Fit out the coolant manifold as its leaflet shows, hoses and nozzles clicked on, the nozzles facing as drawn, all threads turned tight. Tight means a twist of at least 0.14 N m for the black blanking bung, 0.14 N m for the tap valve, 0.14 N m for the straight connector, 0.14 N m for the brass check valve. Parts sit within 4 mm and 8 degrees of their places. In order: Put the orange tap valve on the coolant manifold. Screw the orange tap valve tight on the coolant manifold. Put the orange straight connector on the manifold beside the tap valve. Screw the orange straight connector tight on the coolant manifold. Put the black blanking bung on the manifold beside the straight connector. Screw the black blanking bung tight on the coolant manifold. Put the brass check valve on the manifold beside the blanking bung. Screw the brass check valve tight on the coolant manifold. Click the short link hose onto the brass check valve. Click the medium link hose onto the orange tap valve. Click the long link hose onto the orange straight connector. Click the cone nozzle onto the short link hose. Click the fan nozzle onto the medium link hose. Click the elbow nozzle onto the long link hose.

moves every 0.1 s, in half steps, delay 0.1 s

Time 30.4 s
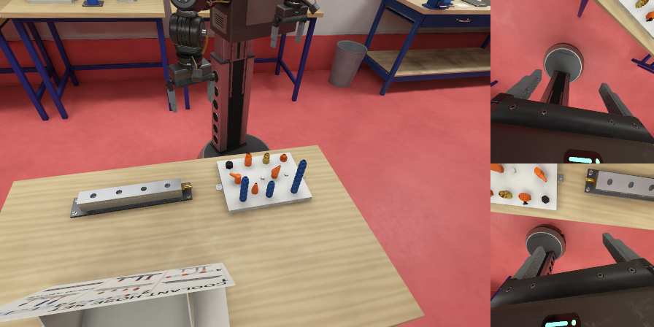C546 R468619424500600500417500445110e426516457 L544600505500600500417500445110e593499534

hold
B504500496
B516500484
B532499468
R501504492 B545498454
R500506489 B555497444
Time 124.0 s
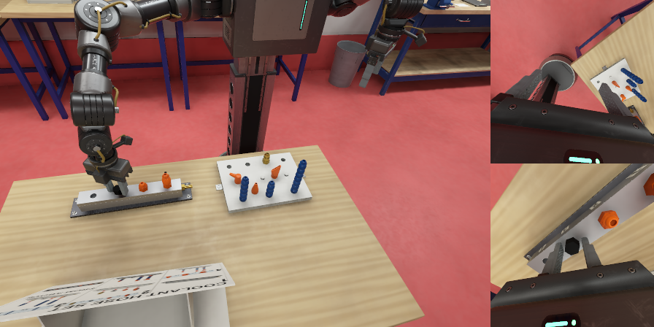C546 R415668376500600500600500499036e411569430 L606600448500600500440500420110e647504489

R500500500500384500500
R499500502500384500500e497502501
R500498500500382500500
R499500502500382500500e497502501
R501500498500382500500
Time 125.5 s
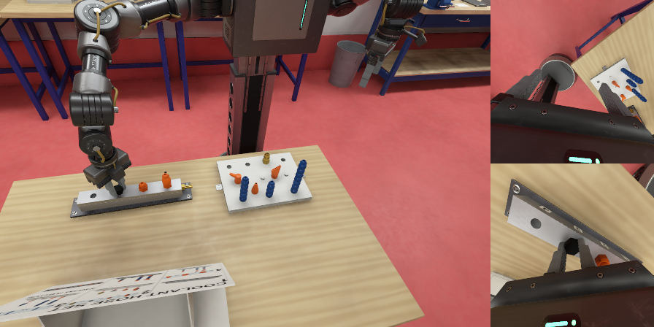C546 R415668376500600500568500574023e410571431 L606600448500600500440500420110e647504489

R500500500498616499500
R500500500500618500500
R500500500500616500500
R500500500500616500500
R500500500500614500500
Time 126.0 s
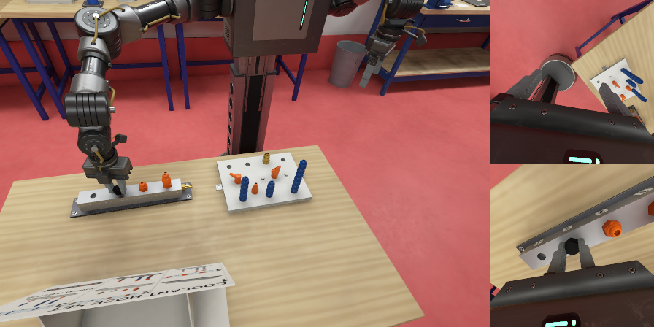C546 R415668376500600500598500482023e409575431 L606600448500600500440500420110e647504489

R500500500500616500500
R500500500500618500500e499506502
R500500500500616500500
R500500500500616500500
R500500500500616500500
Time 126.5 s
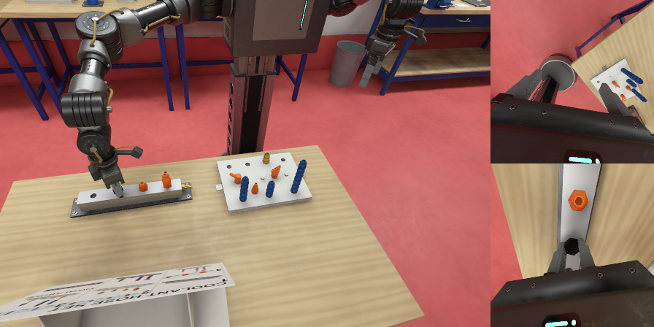C546 R415669376500600500537500407023e409578432 L606600448500600500440500420110e647504489

R500500500500616500500e499504502
R500500500500616500500
R500500500500616500500e499498502
R500500500500614500500
R500500500500616500500e500500496
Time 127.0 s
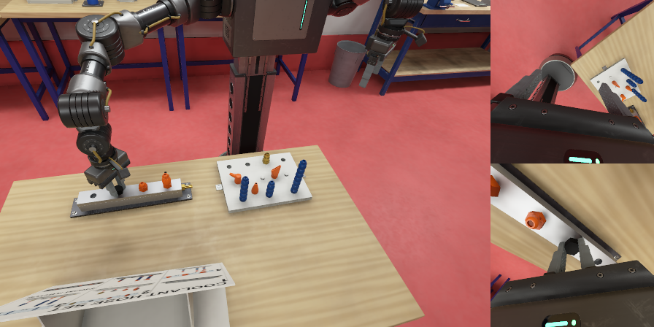C546 R415669376500600500442500419023e409579433 L606600448500600500440500420110e647504489

R500500500500616500500e500496500
R500500500500618500500
R500500500500618500500e500500500
R500500500500616500500
R500500500500616500500
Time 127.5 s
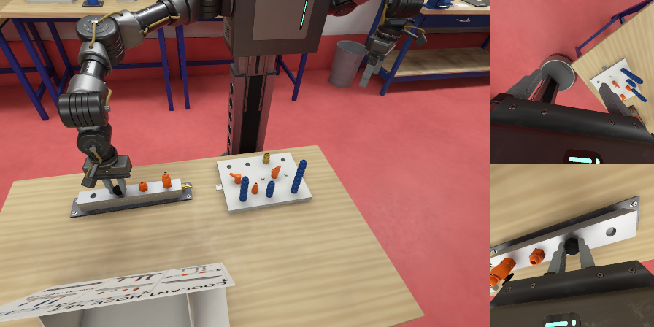C546 R415669376500600500400500506023e409579433 L606600448500600500440500420110e647504489

R500500500500592500500e501504498
R500500500500550500500
hold
hold
hold
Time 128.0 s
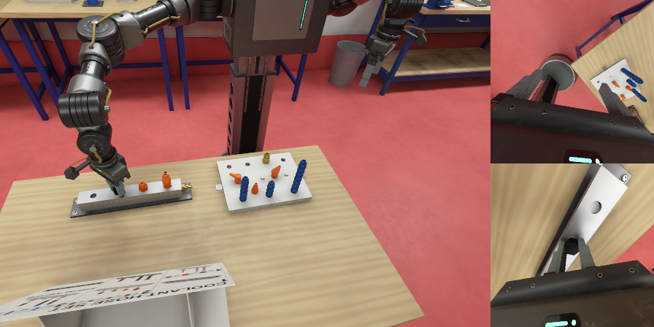C546 R415669376500600500416500555023e409580433 L606600448500600500440500420110e647504489

R500498500500500500513
hold
hold
hold
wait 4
R500500500500476500500
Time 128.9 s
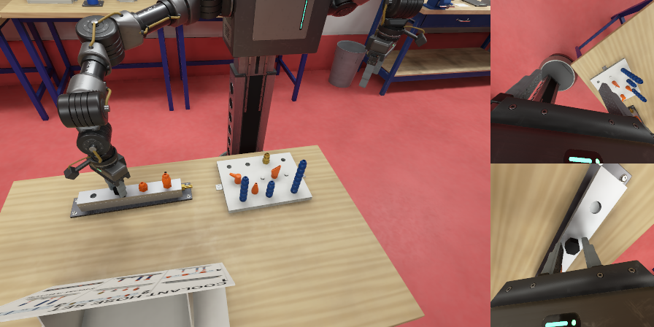C546 R415668376500600500416500555036e409579433 L606600448500600500440500420110e647504489

R500500500500436500500
R502500501500404500500
R502500501500392500500
R500500500500390500500
R498500499500390500500
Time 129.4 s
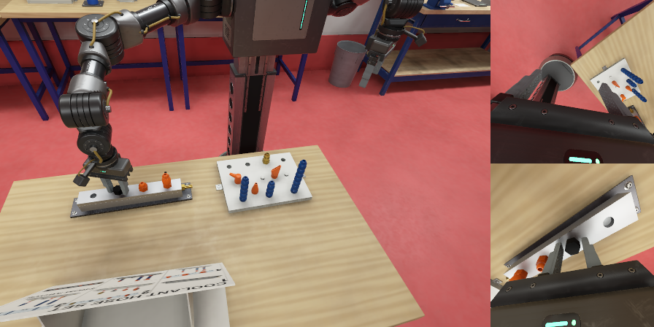C546 R415669376500600500400500502036e409578432 L606600448500600500440500420110e647504489

R500500500500390500500e502484495
R500498500500392500500
R502498501500390500500
R502500501499390502500
R502500501500390500500
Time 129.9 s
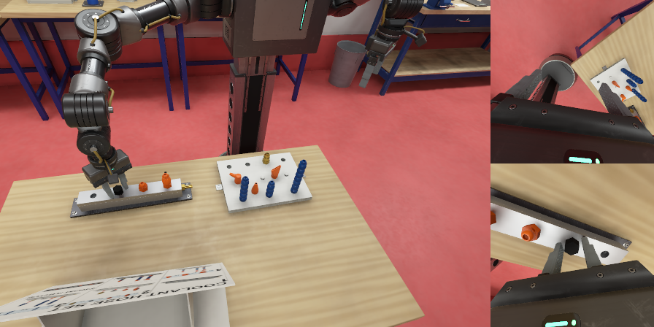C546 R415669376500600500440500420036e409575432 L606600448500600500440500420110e647504489

R499500502500390500500
R498498499500390500500e503482497
R500500500500390500500
R501498498500390500500
R502500501500390500500
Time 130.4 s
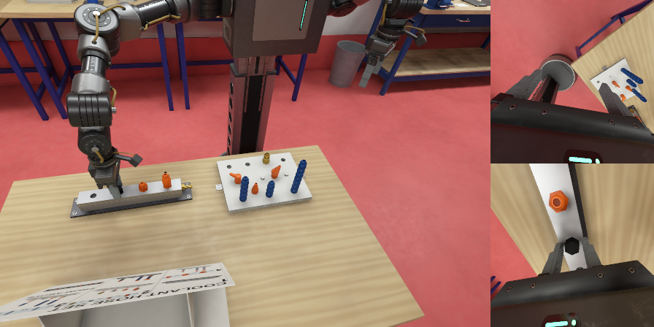C546 R415669376500600500539500408036e410571430 L606600448500600500440500420110e647504489

R500500500500390500500
R499500502500392500500
R500500500498390499500
R500498500498390499500e497496503
R500498500500390500500
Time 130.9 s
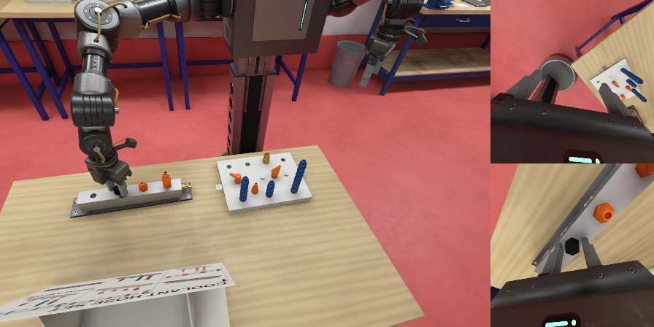C546 R415669376500600500595500469036e411569430 L606600448500600500440500420110e647504489

R499500502500392500500e498502499
R500500500500414500464
R499500502500452500500
hold
hold
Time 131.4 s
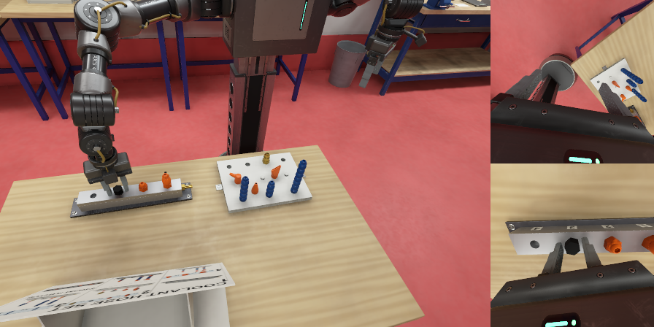C546 R415669376500600500589500546028e411569430 L606600448500600500440500420110e647504489

hold
hold
R500500500500524500500
R500500500500564500500
R500500500500596500500
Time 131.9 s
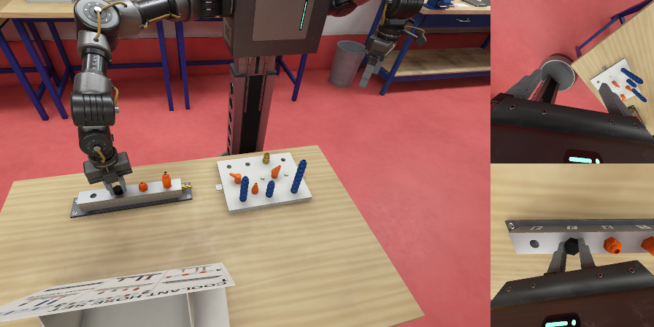C546 R415669376500600500591500541023e411569430 L606600448500600500440500420110e647504489

R500500500500608500500
R500500500500610500500
R500500500500606500500
R500500500500608500500
R500500500500608500500
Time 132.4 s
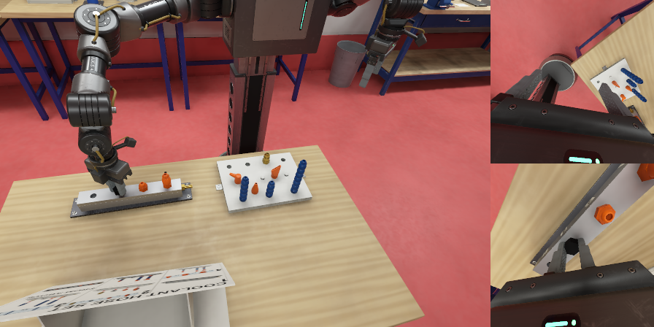C546 R415669376500600500585500447023e409574431 L606600448500600500440500420110e647504489

R500500500500610500500
R500500500500608500500
R500500500500608500500
R500500500500608500500
R500500500500610500500
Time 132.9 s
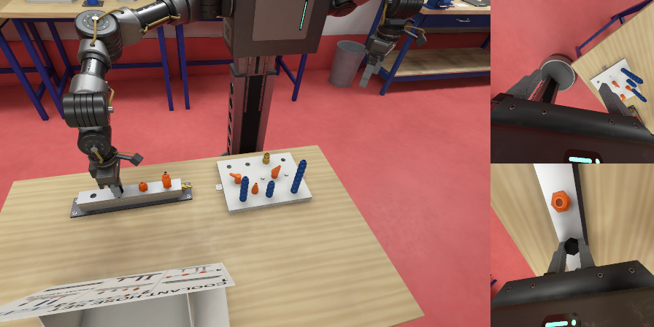C546 R415669376500600500517500401023e409577432 L606600448500600500440500420110e647504489

R500500500500608500500e501506498
R500500500500608500500
R500500500500608500500
R500500500500610500500e500502500
R500500500500610500500
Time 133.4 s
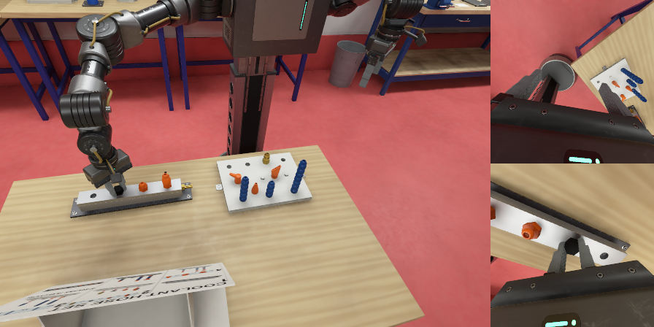C546 R415669376500600500423500436023e409579432 L606600448500600500440500420110e647504489

R500500500500586500500
R500500500500546500500
R500500500500516500500
hold
hold
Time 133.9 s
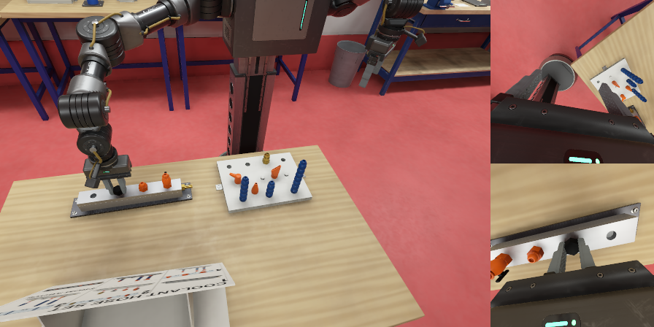C546 R415669376500600500403500477023e409580433 L606600448500600500440500420110e647504489

R500500500500506500519
hold
hold
hold
hold
hold
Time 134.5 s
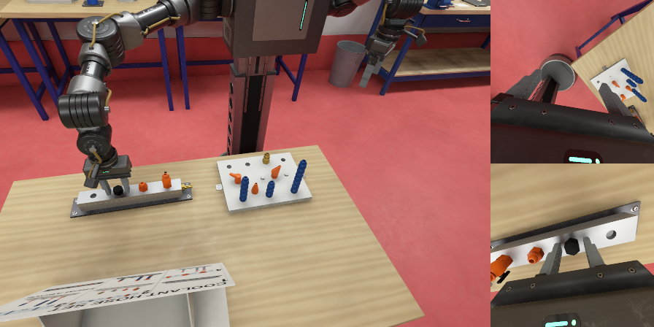C546 R415669376500600500402500479042e409580433 L606600448500600500440500420110e647504489

R502476501e496480500
R504450502500498500500e490462502
R515426507500488500500e485444509
R533420515500476500500e484438506
R561436525500456500500e488440508
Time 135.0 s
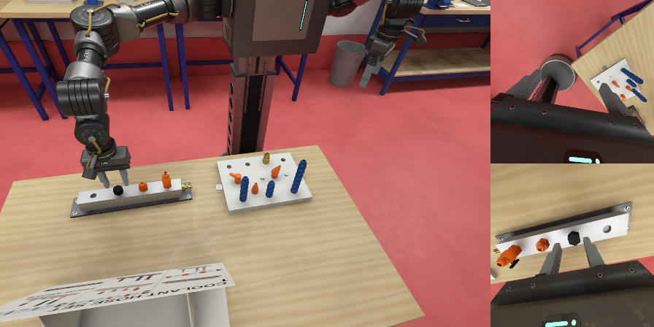C546 R418657377500600500404500472042e406570434 L606600448500600500440500420110e647504489

R585460536500438500500e496446505
R598486544502428501500e503456497
R605496545502424501500e517470486
R606502548503422499500e524484480
R607500544501422498500
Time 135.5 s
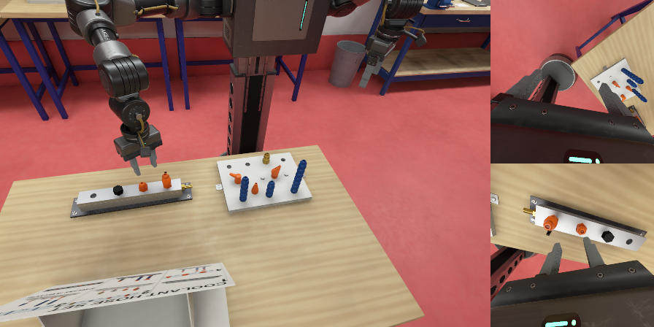C546 R442652387499600500437499422042e408560432 L606600448500600500440500420110e647504489

R607502546501422498500
R607502546501422498500
R607502546501422498500
R608502547500420500500e560490459
R607502546500422500500
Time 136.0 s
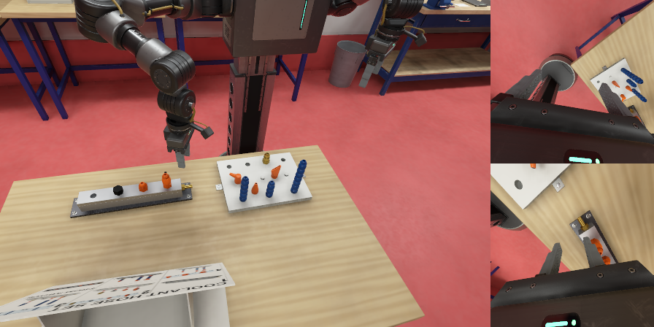C546 R468652399500600500501500400042e419559424 L606600448500600500440500420110e647504489

R607500546500422500500
R607500546501422498500
R607502546503422499500
R607502546502422501500e599492461
R608502547500422500500e610492466
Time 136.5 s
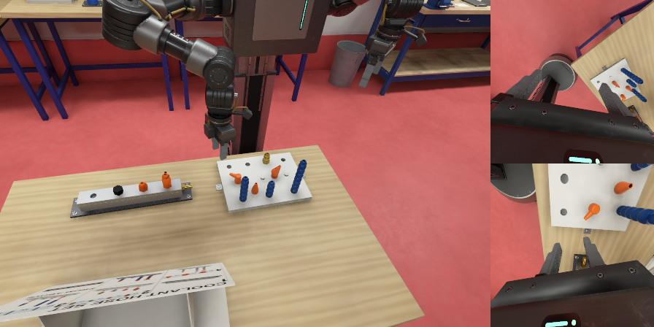C546 R495653410500600500563500422042e441558413 L606600448500600500440500420110e647504489

R608500547500422500500e607492472
R607502546500422500500e608498479
R605500545501422498500e611498487
R601504543501426498500e613500494
R586518537500436500500
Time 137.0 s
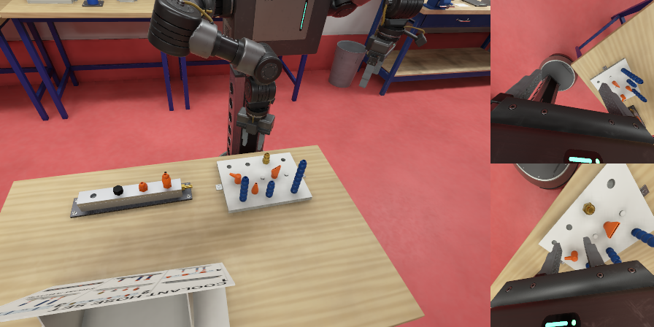C546 R521653421500600500598500479042e469557408 L606600448500600500440500420110e647504489

R569534531500450500500
R542544519500470500500
R518540508501486498500
R502528501
hold
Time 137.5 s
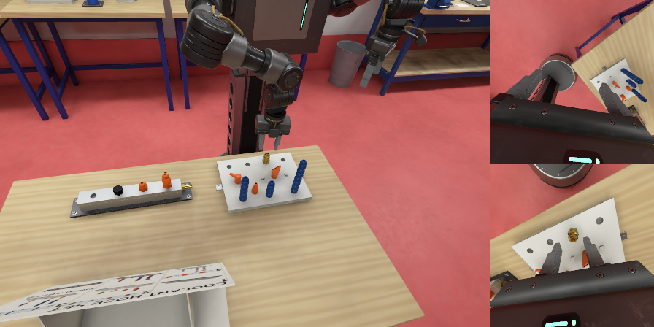C546 R532661425499600501600500505042e481563408 L606600448500600500440500420110e647504489

R500500500498500499500
hold
hold
R502508501500486500500
R503520499500472500500
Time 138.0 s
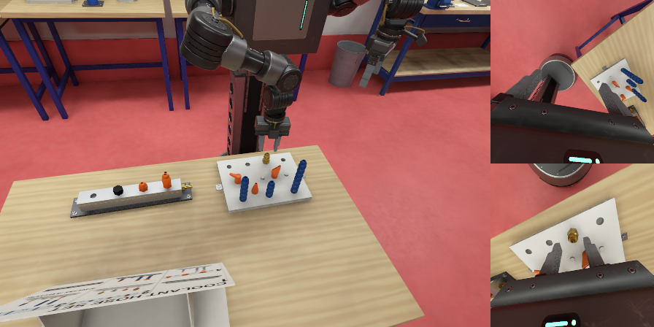C546 R532662425500600500600500506042e481564408 L606600448500600500440500420110e647504489

R503532499500468500500
R503538499500474500500
R501546498500484500500
R500550500
R498544499
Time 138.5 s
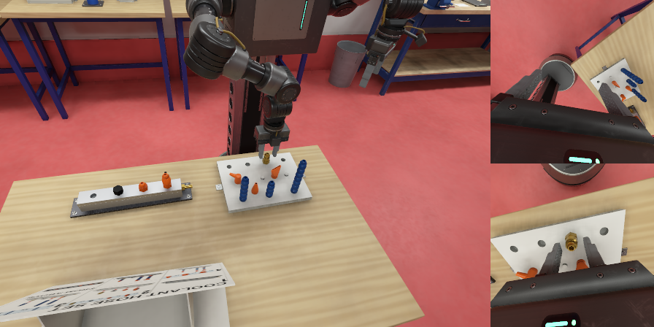C546 R532673425500600500596500527042e483572409 L606600448500600500440500420110e647504489

R500532500
R500516500
hold
hold
R500500500500500500460
R500500500500500500460
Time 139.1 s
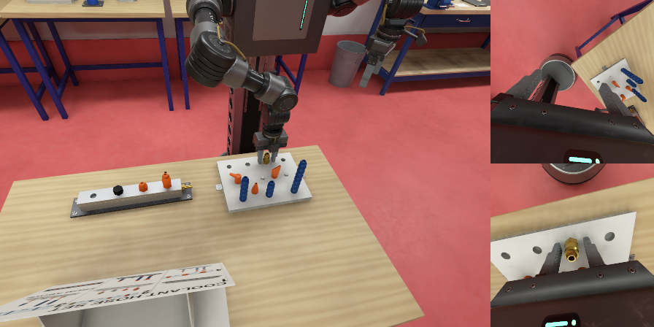C546 R532677425500600500596500526042e483575409 L606600448500600500440500420110e647504489

R500500500500500500460
R500500500500500500465
hold
hold
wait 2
R500476500
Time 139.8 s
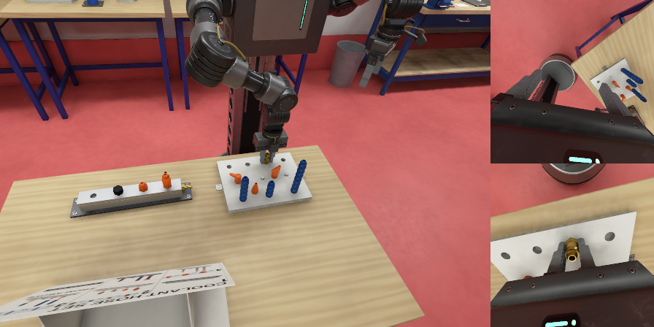C546 R532677425500600500596500526023e483575409 L606600448500600500440500420110e647504489

R498452499e497454497
R489426495500498500500e483436494
R473420492500494500500e464436497
R446430480500488500500e434442496 Le501498498
R417456469502482501500e410460499
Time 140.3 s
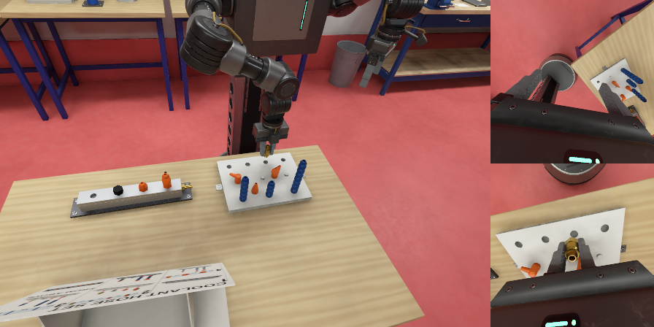C546 R529663424500600499596500529023e476562408 L606600448500600500440500420110e647505490

R401472457502480501500e395470503
R394486457500478500500e390480510
R394484457500476500500e390478516
R394484459500476500500
R392484458500476500500
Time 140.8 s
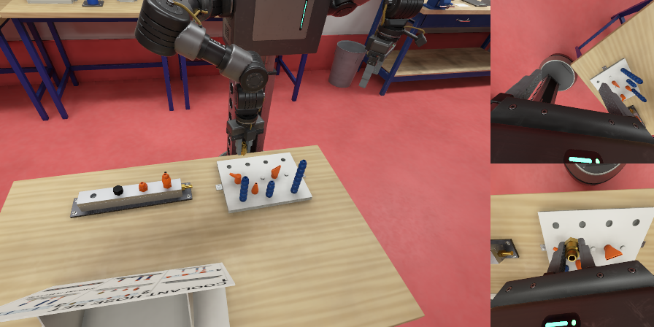C546 R504656413500600500588500547023e448556411 L606600448500600500440500420110e648504489

R394484459500478500500
R394486457499478502500
R394486457499476502500e414488540
R394484457499476502500e419488543
R394482457500476500500e420500545
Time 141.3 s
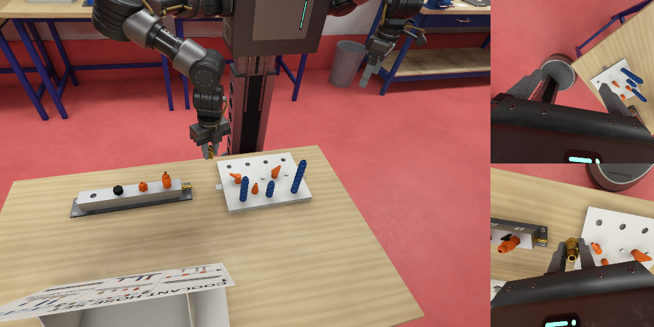C546 R477653403500600500577500564023e425553421 L606600448500600500440500420110e648504489

R394484459500476500500e427510546
R392486458500476500500e436508544
R394486459499476502500e450500539
R394484457499476502500e458498534
R393484456499476502500e467496529
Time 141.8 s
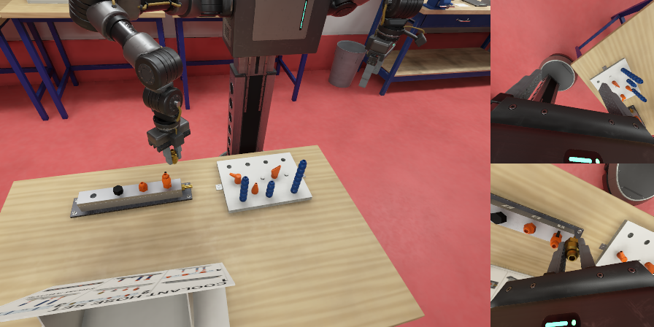C546 R450649393500600500563500578023e410554432 L606600448500600500440500420110e647504489

R394484457500478500500e474498523
R394484457500478500500e480494520
R393484456499476502500
R394484457499476502500
R394486457499476502500e505508494
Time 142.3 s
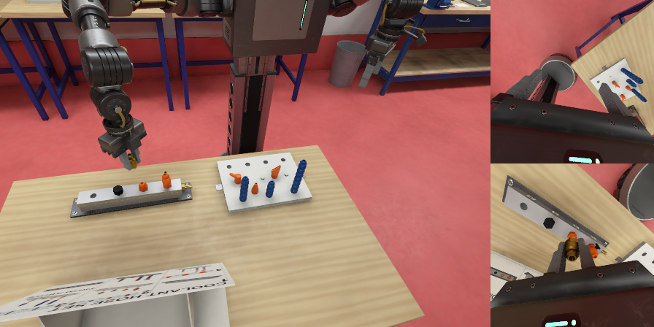C546 R423646382500600500546499589023e406554436 L606600448500600500440500420110e647504489

R398498458499476502500
R405514462499478502500
R423540467499482502500
R447562476499488502500
R473566488499492502500e519552478
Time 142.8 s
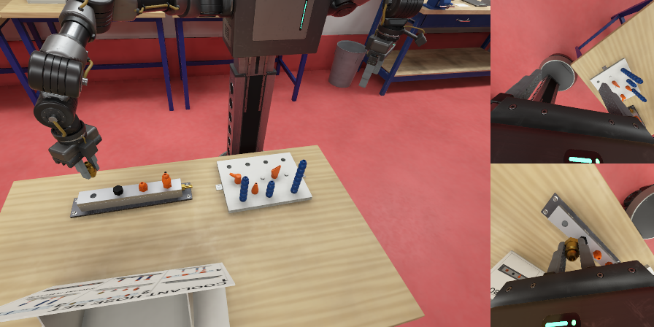C546 R400649373501600501529499596023e412560429 L606600448500600500440500420110e647504489

R492550494
R498530499
hold
hold
hold
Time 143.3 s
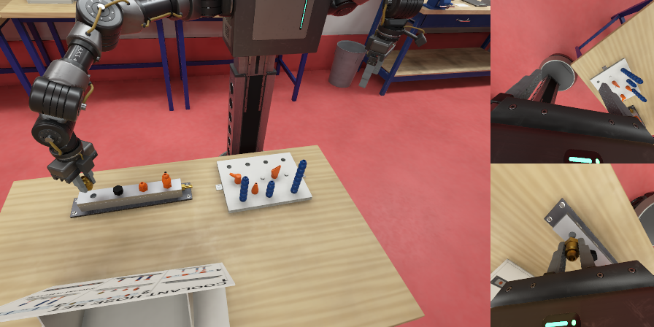C546 R398658372500600500527500596023e413566428 L606600448500600500440500420110e648504489

hold
R502516501
R501532503
R500540500
R500534500
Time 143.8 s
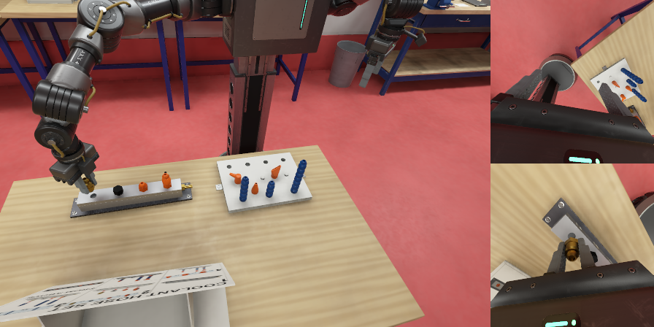C546 R398663372500600500527500596023e414569427 L606600448500600500440500420110e648504489

R500528500
R500518500
R500510500
hold
hold
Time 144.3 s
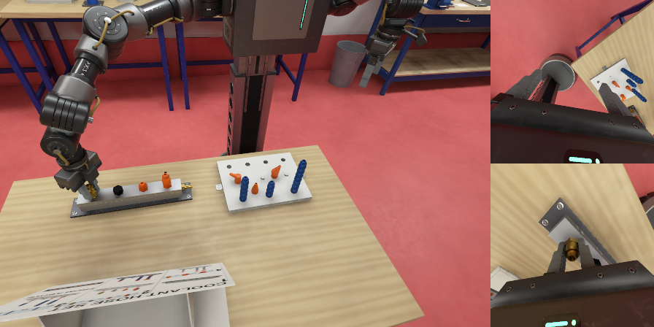C546 R398667372500600500527500596023e415572426 L606600448500600500440500420110e648504489

R500504500500544500500
R500504500500588500500
R500504500500614500500
R500504500500616500500
R500504500500616500500
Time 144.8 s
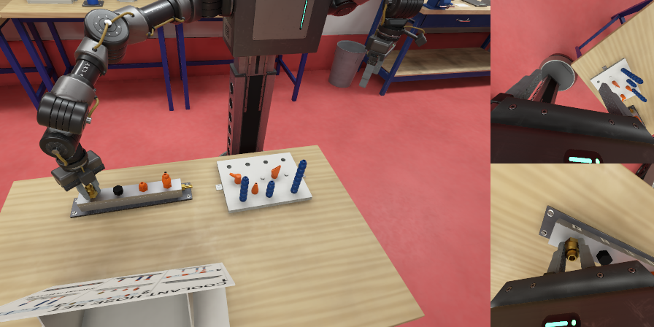C546 R398668372500600500575500566023e416575426 L606600448500600500440500420110e648504489

R500504500500618500500
R502504501500616500500
R502504501500616500500
R502504501500614500500
R502504501500616500500
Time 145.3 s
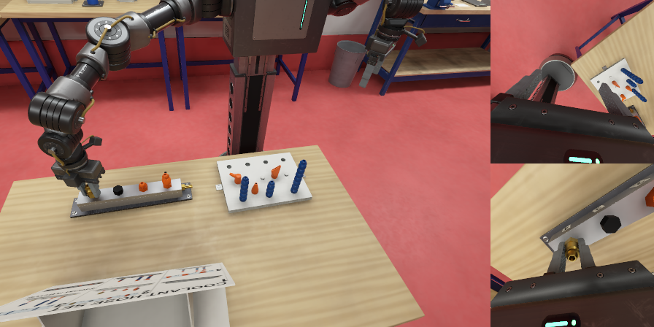C546 R398668372500600500596500473023e417579426 L606600448500600500440500420110e648504489

R502504501500616500500e499508502
R502502501500616500500
R502502501500616500500e497502503
R502502501500616500500
R502502501500614500500e497500501
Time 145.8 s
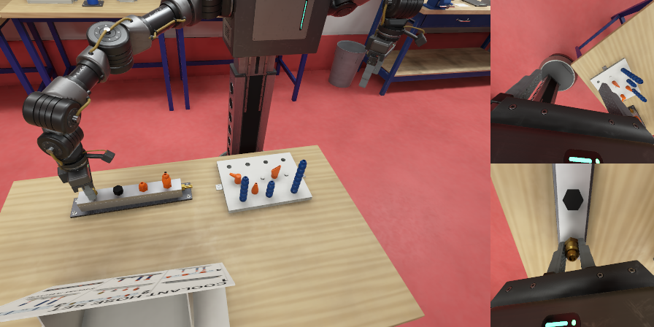C546 R397668372500600500529500404023e417580426 L606600448500600500440500420110e647504489

R502502501500616500500e496498500
R502502501500616500500
R502502501500616500500e498502499
R502502501500614500500e499500497
R502502501500614500500e499500497
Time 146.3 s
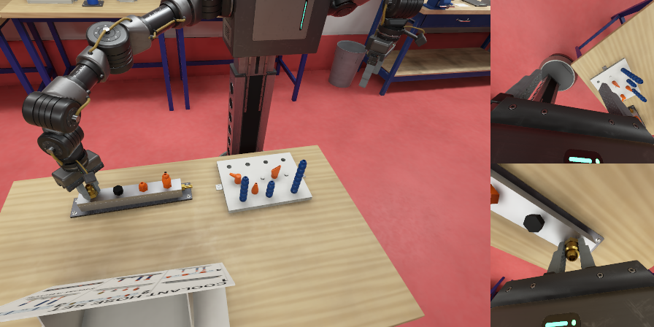C546 R397668372500600500435500424023e417580426 L606600448500600500440500420110e647504489

R502502501500616500500e501502498
R502502501500616500500e499502497
R502502501500616500500e499502497
R502502501500614500500e499502497
R500502500500614500500e501500498
